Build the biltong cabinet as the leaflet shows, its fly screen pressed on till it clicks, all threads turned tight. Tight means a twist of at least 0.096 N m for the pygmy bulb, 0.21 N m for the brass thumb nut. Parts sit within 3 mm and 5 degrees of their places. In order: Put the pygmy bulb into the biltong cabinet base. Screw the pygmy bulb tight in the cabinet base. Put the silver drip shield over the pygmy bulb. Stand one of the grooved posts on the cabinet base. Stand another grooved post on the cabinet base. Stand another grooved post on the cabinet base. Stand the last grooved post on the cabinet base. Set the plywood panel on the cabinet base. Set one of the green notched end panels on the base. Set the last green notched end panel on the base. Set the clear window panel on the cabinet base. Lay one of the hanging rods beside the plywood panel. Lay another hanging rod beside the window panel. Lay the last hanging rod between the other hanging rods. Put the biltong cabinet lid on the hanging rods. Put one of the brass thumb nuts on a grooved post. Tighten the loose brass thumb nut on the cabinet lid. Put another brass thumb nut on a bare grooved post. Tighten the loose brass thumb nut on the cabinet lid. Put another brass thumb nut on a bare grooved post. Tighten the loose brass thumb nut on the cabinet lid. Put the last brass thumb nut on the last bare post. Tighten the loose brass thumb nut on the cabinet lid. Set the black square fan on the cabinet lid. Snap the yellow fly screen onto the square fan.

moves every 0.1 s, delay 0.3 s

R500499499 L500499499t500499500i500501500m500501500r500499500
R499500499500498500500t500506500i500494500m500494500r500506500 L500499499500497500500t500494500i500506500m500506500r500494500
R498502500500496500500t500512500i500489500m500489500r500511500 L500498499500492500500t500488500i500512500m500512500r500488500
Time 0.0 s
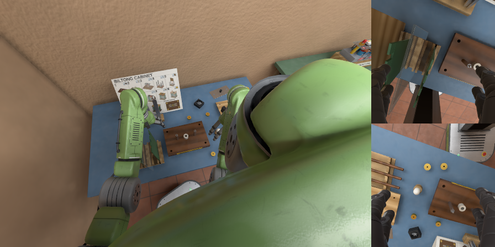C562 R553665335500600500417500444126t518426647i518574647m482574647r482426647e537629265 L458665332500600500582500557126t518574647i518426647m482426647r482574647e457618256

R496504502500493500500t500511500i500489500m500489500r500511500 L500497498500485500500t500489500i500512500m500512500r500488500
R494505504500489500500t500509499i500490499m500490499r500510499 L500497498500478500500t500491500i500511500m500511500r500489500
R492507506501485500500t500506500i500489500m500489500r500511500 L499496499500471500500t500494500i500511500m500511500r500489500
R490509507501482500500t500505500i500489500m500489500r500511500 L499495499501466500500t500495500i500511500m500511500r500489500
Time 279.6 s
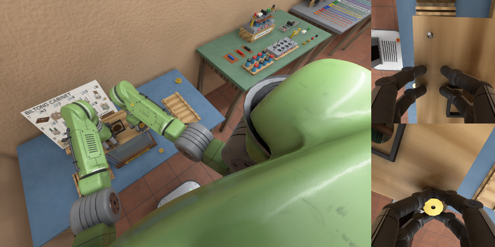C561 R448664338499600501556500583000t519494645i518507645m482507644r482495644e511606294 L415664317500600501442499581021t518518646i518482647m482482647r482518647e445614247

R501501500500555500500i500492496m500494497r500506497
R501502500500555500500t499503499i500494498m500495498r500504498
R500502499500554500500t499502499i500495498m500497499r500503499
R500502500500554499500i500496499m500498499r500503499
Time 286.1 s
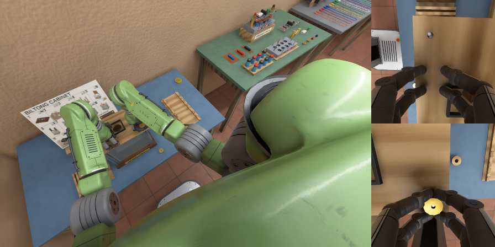C561 R448664338500600500587500549000t519493645i518508645m482508645r482493645e511608294 L415664317500600501442499581021t518518646i518482646m482482647r482518647e445614247

R501502499500553500500
R501502500500553500500t500499500i500501500
R501503500499553500500
R500503500499553500500
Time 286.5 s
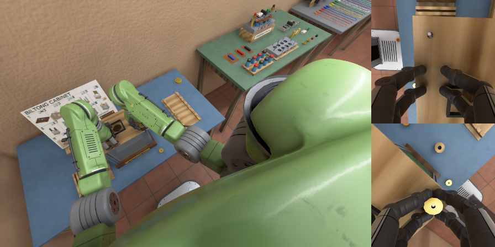C561 R448664338500600500596500473001t518492646i518509646m482509646r482492646e510611294 L415664317500600501442499581021t518518646i518482646m482482647r482518647e445614247

R500502499500553499500t500502500
R501502499500554499500i500500499m500499500r500501500 Lr500502501
R501502500500553500500t500503499m500498499
R500503500500550500500t500503499i500501500m500498499r500499500
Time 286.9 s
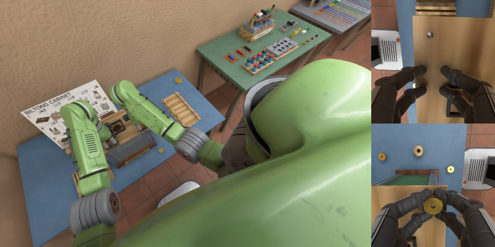C561 R448664338499600500551501414002t519491646i518508646m482509646r482492646e510615295 L415664317500600501442499581021t518518646i518482646m482482647r482518647e445614247

R500503499499533500500 Li500494503
Ri500502501r500496501
hold
hold
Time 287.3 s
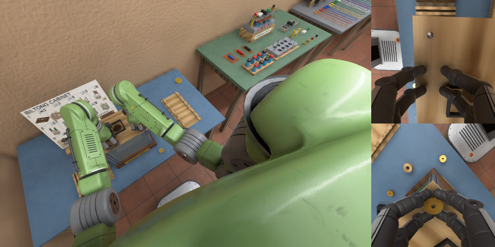C561 R448664338500600501482501402001t518491646i518507645m482511646r482494645e509619295 L415664317500600501442499581021t518518646i518482646m482482647r482518647e445614247

R500502499500514500500
R500502499500525500500
R500502500500520500500i500503501m500498499
hold
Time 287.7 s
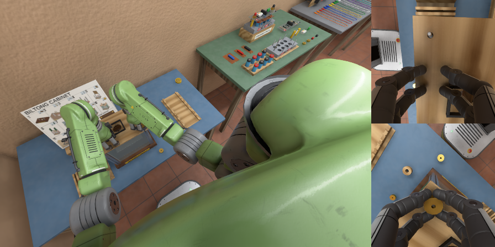C561 R448664338500600500476500403001t518491647i518507645m482511646r482494645e509619295 L415664317499600501442499581021t518518646i518482647m482482647r482518647e445614247

R500503499499503500500
Rt500504499i500501500m500496499r500497501
R501503500500504500500t500505498i500497499m500494498
R501503500500514500500t500507498i500494498m500493498r500499501 Lm500491503
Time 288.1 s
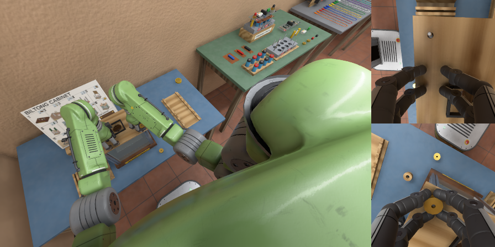C561 R448663338500600501457501410002t518490647i518508646m482511646r482494645e509620295 L415664317499600501442499581020t518518646i518482647m482482647r482518647e445614247

R501503500500523500500t500506498m500495498r500498501
R500503499499518501500i500495498m500496499 Li500494502r500503501
R500502499t500501500i500501500m500500501r500498500
Rt500499500
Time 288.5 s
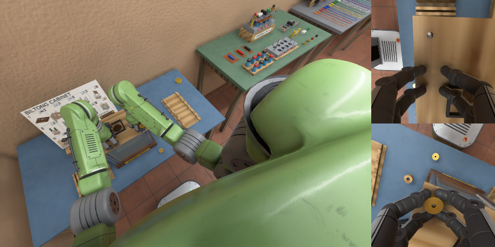C561 R448664338501600501445501416003t519491647i518509646m482509646r482493646e509620295 L415664317500600501442499581021t518518646i518482647m482482647r482518647e445614247

R501502500500501500500
hold
R501502500500503499500
R501502500500514499500
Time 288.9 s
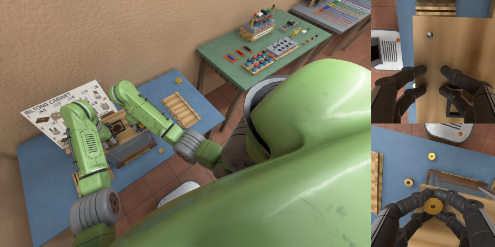C561 R448664338500600500436500423001t519492646i518509646m482509646r482492646e509621295 L415664317500600501442499581021t518518646i518482647m482482647r482518647e445614247

R501502500500526500500i500499500m500499499r500501500
R501503500500532500500t499502500i500498500m500497499r500502500 Lr500503501
R501502500500531500500t499503499i500497499m500496498r500503499
R500502500500520500500t500505499r500501500
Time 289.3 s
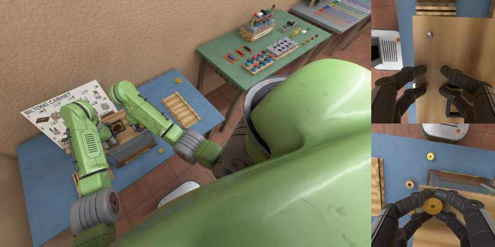C561 R448663338500600500427500432002t519491646i518509646m482510646r482492646e509621295 L415664317500600501441499581021t518518646i518482647m482482647r482518647e445614247

Rt500504499i500501500m500497499r500497501
R500502500500503500500i500503501r500495502 Lm500491503
Rm500497499
Ri500504501
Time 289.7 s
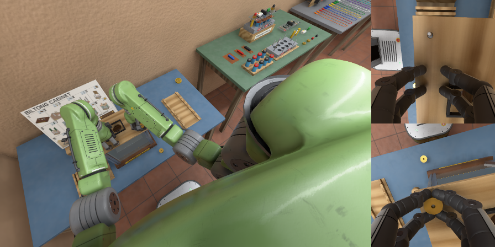C561 R448663338500600500408500461000t518490647i518506645m482510646r482496645e508623296 L415664317500600501442499581021t518518646i518482647m482482647r482518647e445614247

R500503499500503500500t500503499m500498499
R500503499500511500500
R500503500500518500500
R500503500500515501500m500498500
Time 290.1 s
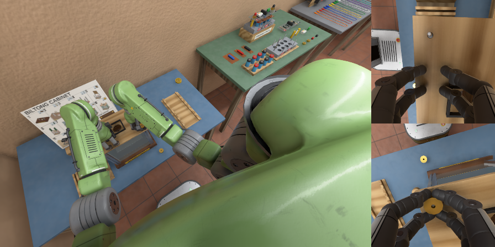C561 R448663338500600500408500461000t518490647i518506645m482510646r482496645e508623296 L415664317500600501442499581021t518518646i518482647m482482647r482518647e445614247

Rt501505499i499502501m500497500
Rt501509497i499494498m500493498r500497501
Ri499493497m500492497
R500503499500502500500t500508497i499495498m500495498r499496501 Lr500504501
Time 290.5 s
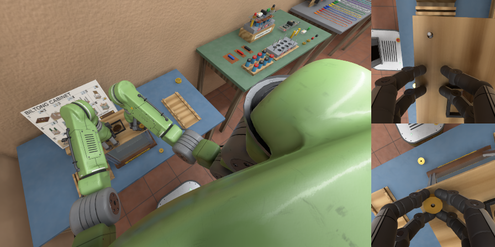C561 R448663338500600500403500478007t518488647i518510646m482511646r482496645e508623296 L415664317500600501442499581021t518518646i518482647m482482647r482518647e445614247

R500503499500518500500t500507498i499496499m500497499r499495501
R501503499500536500500t500506498i499497499m500498499e500504499
R500503499500532500500i499498499m500499499
R500502500500516500500t500499500i500502501m500501500
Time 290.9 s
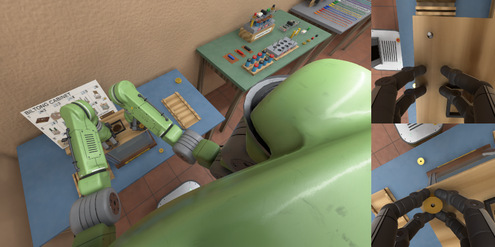C561 R448663338500600500402500481006t519488647i518510646m482509646r482496645e508624296 L415664317500600501442499581021t518518646i518482647m482482647r482518647e445614247

Ri500503501m500499500 Lm500491503
Rm500499500r500498501
R501502499500501500500t500501499i500500499m500497499r500501500
R501502499500511500500t500502500i500499500m500496499
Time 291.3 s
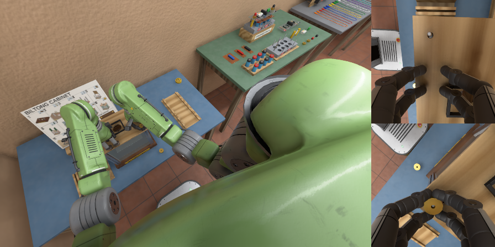C561 R448664338500600500401500516000t519492646i518507645m482510646r482494645e508624296 L415664317500600501442499581021t518518646i518482646m482482647r482518647e445614247

R500502500500524500500t500503499i500498499m500494498r500502499
R500502500500532500500t500507498i500495498m500491497r500504498
R500502500500534500500t500506498i500499499m500493497r500501499e501501499
R500502500500524500500t500505499i500503501m500494498r500497501 Lr500503501
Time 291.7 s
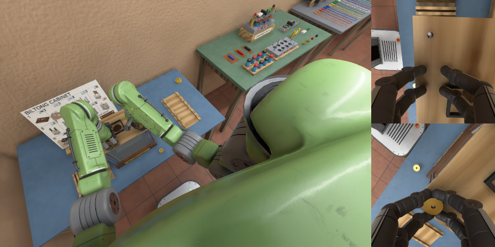C561 R448664338500600500403500526000t519491646i518506645m482510646r482495645e508625296 L415664317500600501442499581021t518518646i518482647m482482647r482518647e445614247

R500502500500511500500i500505502m500495499r500495502
Rt500504499i500506502m500496499r500494502
Rr500493502
Ri500507502m500497499
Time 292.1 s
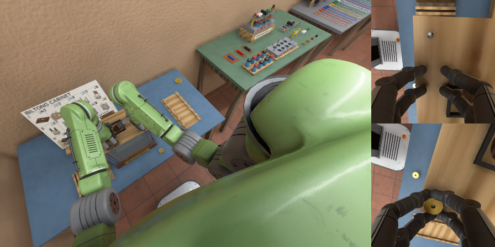C561 R448664338500600500419500559000t518490646i518503644m482511646r482498644e508625296 L415664317500600501442499581020t518518646i518482646m482482646r482518647e445614247

R500502500501491500500t500503499 L502510497
R500502500501479500500i500506502r500494502 L502509497
R500501500500481500500t500501500i500502501m500499500r500498501 L502507497i500493502
R501499499t500498501i500499500m500501501r500501500 L502505497
R501498499t499497500i500499499m500503500r500501499 L501502497r500502501
